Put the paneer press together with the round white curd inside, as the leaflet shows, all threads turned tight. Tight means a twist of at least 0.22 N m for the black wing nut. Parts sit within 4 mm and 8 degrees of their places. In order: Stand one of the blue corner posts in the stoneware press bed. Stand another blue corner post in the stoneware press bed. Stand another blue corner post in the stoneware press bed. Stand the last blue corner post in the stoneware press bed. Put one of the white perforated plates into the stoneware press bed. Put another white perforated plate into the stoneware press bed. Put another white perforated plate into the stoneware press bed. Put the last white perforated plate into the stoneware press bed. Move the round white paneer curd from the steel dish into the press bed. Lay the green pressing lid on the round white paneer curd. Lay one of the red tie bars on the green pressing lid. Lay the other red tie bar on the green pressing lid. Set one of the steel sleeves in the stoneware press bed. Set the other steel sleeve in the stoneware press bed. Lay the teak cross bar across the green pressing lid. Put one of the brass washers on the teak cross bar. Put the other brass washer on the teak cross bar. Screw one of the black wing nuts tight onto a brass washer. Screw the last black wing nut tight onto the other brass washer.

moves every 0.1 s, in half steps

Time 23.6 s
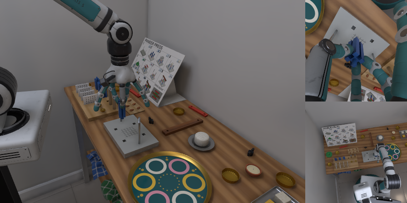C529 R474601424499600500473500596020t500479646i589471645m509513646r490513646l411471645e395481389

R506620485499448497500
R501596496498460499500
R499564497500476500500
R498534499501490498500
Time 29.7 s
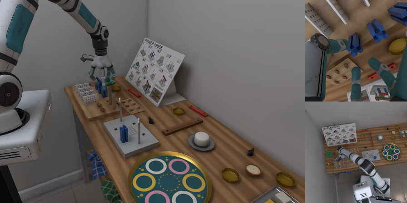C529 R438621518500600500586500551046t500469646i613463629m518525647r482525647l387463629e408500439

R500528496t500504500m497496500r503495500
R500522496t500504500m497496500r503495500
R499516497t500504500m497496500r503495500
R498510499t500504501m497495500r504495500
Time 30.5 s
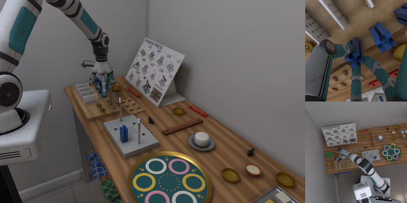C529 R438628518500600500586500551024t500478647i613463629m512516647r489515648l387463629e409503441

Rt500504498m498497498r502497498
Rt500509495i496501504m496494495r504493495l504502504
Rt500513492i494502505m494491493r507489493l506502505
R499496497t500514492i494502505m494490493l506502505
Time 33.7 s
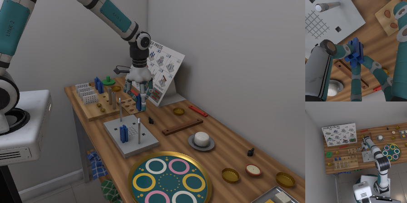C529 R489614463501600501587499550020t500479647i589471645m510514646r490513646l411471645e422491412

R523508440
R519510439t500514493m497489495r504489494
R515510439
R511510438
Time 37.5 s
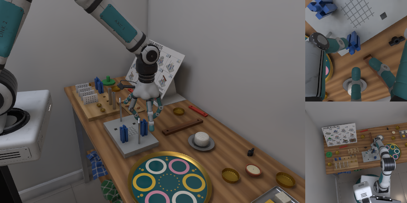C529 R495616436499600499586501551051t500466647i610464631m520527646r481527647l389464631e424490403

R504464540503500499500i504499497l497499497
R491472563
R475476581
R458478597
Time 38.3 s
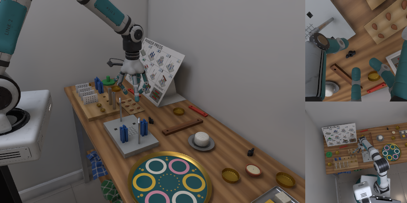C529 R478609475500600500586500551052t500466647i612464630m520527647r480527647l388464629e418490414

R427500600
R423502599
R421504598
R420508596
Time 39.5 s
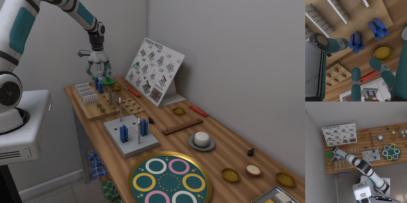C529 R430618529500600500586500551052t500466647i612464630m520527647r480527647l388464629e406504444

hold
hold
R501498498
R501502498t500502500m499499500r501498500
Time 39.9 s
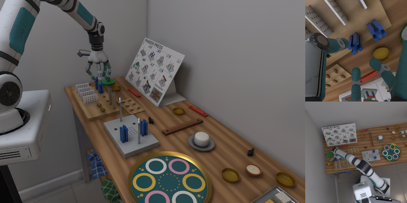C529 R430618530500600500586500551052t500466647i612464630m520527647r480527647l388464629e406504444

R501516498t500505500m497496500r503496500
R501530498r503496500
R501532498t500505500m497496500r503496500
R501528498t500505500m497496500r503496500
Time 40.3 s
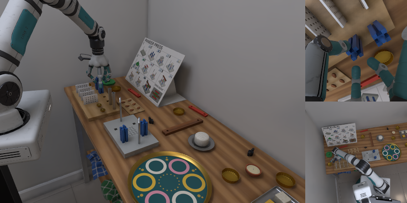C529 R431624530499600500586500551041t500472647i612464630m517523647r483523647l388464629e407506446

R499520497t500505500m497496500r503496500
R500516496t500505500m497496500r503496500
R499512497t500505500m497496500r503496500
R499508497t500505500m497496500r503496500
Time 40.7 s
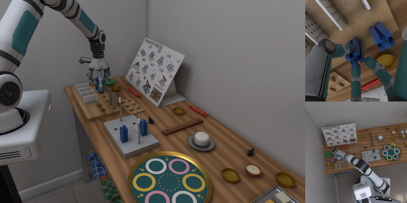C529 R431628530499600500586500551029t500478647i612464630m514519647r487518647l388464629e407508448

Rt500505500m497496500r503495500
R499500497t500505500m497496500r503495500
Rt500502499m499499499r501498499
Rt500506496i499500500m497496497r503496496l501500502
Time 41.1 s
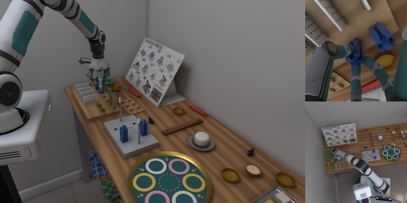C529 R431628530500600500586500551025t500480648i612464630m512517647r488516648l388464629e407508448

Rt500511493i497501503m495492495r506492494l504501503
Rt500514492i494502505m494490494r507490493l506502505
R499494497i494502505r506490495l506502505
R499480497t500512494i494502505l506502505
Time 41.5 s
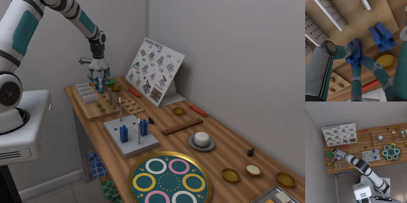C529 R431628530499600500586500551022t500481646i605466636m511516646r489516646l393465634e407508448

R499458497501504498500i494502505r505490495l506502505
R499424497501518498500l506502504
R501398492500532500500l506502504
R509388471500540500500l506502504
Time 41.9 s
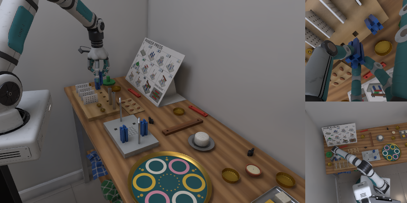C529 R431610529500600501593500536022t500481646i600468640m511516646r489516646l400468639e405502442

R518396443499544502500m495491495l507502504
R529424413499546502500l507502504
R538456390500546500500l507502504
R540482378498544499500
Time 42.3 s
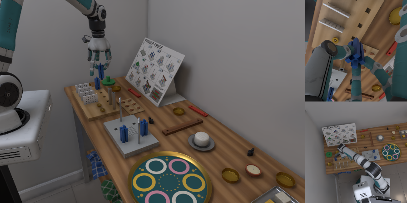C529 R439596509500600501600500502022t500481646i600468640m511516646r489516646l408470644e404491425

R541494377498544499500
R543500377498546499500
R541500377500546500500
R541498377500544500500m496491495r504490494l501500500
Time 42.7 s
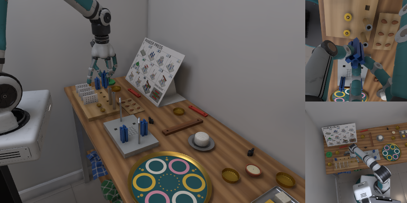C529 R448597483500600501595500468022t500481646i600468640m511516646r489516646l410471645e402484408

R541498377498544499500
R543500377498544499500
R543504377498544499500
R542520381498544499500
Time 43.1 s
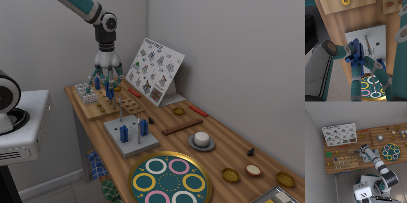C529 R458597457500600501579501439022t500481646i600468640m511516646r489515646l411471645e397482395

R538542390498544499500
R529574419498544499500
R519596450500542500500t500513493r503490496
R509586476500532500500
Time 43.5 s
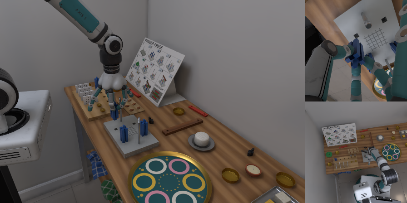C529 R463614441500600501556501417022t500481646i600468640m511516646r489515646l411471645e401482396

R504560491498520499500
R499532497
R498514499m497490496r504490495
R499504497
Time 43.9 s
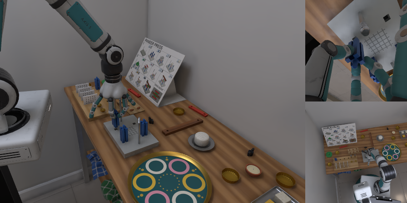C529 R464621441500600500551500414022t500481646i600468640m511516646r489515646l411471645e407484400

hold
hold
hold
R498502499
R496506499
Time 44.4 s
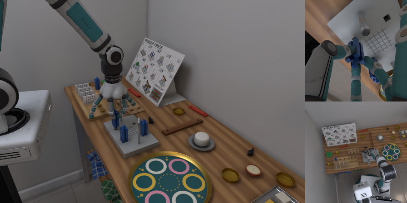C529 R464621441500600500551500414022t500481646i600468640m511515646r489515646l411471645e408484400

R497508497
R499508497
R501508498
R499510497
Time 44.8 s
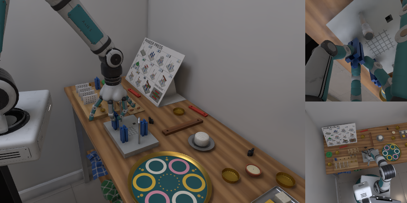C529 R463623441500600500551500414022t500481646i600468640m511515646r489515646l411471645e409484401

R499514497
R499518497
R499512497
R499504497
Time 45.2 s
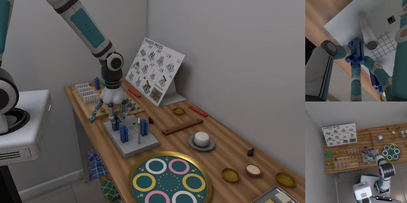C529 R464627441500600500551500414022t500481646i600468640m511515646r489515646l411471645e411485403

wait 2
Rt500507497m499495498r501495498
Rt500501500m499500500r500499500
Rt500499500m500501500r500501500
Rm501501500r499501500
Rt500499499
R499498497m501501500r499501500
R499496497t500495500i501500499m504504500r496504500l498500499
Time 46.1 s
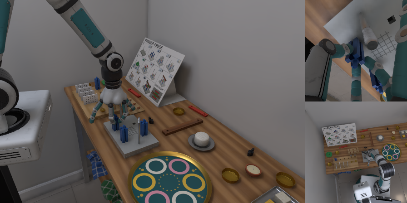C529 R463627441500600500551500414027t500478646i600468640m512517646r488517647l411471645e411485403

R498490499t500490500i507498495m505507500r494507500l489496494
R498476499t500488500m507509500r493509500l484495491
R500458500t500492500i508497493
R498424506i507498494l488496491
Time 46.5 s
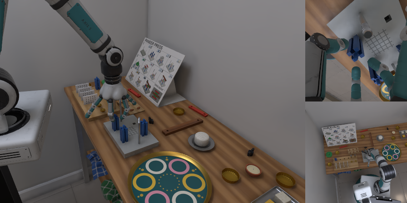C529 R463620441500600500551500414049t500467646i607465635m519526646r481526646l396466637e408484400

R490398520i506498494l491497493
R476402551l493498494
R466426583l496499496
R459456606i502499499
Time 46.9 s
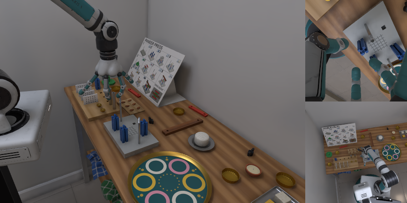C529 R458601455501600500551500414051t500466646i612464630m519527646r481527647l389464631e398482395

R455480616l498499498
R454496619l498499498
R454500619
R452500619l497499497
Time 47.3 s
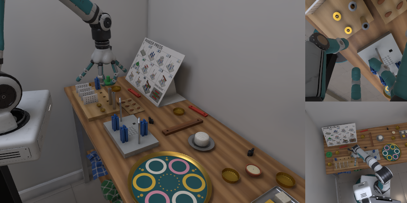C529 R447600481501600499551499414051t500466646i613463629m519527646r481527647l390464631e401484405

R452500619
R452500619
R454500619
R454500619
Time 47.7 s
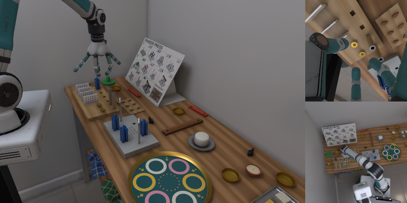C529 R437600508501600499551499414051t500466646i613463629m519527646r481527647l388463630e403489421

R452502619
R453510617
R455522611
R461550594
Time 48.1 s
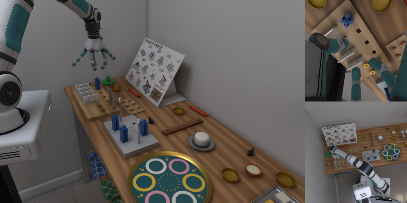C529 R426604533501600499551499414051t500466646i613463629m519527646r481527647l388463630e403500439

R471574575
R483572543502500501500
R495554513
R499528497
